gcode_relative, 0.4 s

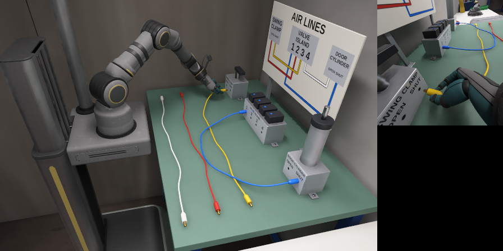R 558 257 44, 75 21 -63, 0 -95 -31, 4, tips 15 27 105, 14 50 106, 6 38 52. Base. Camera 154 -848 655, 17 80 -58, 98 -21 0

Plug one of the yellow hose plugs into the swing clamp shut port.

G91 G1 X9.7 Y-0.3 Z-1.9 A0.0 B0.0 C0.0 S0.0
M100 (thumb) -1.4 2.2 -1.0
M100 (index) 0.2 -1.4 -0.9
